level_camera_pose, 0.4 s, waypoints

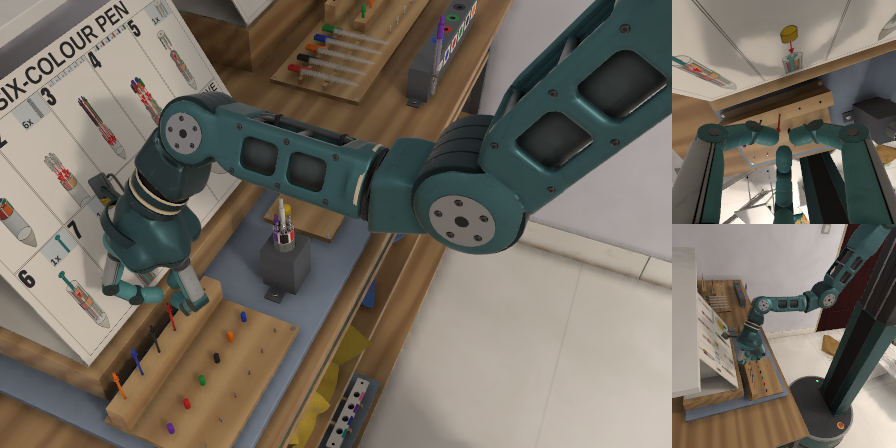R -191 640 490, 0 100 0, 96 0 30, 14, tips 0 -15 137, 13 8 137, -13 8 137. Base. Camera 760, 0 73 69, 100 0 0
R452660372500600500596500530014t500500500i500500500m500500500 B500500500

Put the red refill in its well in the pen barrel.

R451661371500600500596500529014 B500500501
